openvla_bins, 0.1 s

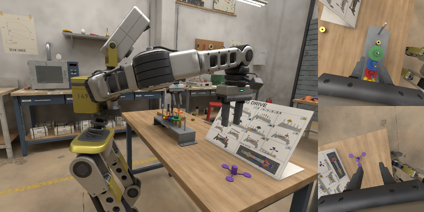R 238 52 537, -2 98 21, -91 7 -41, 43. L 118 -17 1038, 14 98 -14, -91 7 -42, 33. Base. Camera 407, 2 -98 -22

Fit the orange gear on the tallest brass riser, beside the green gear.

128 128 128 128 128 128 100 132 125 149 135 127 132 70 128 128 128
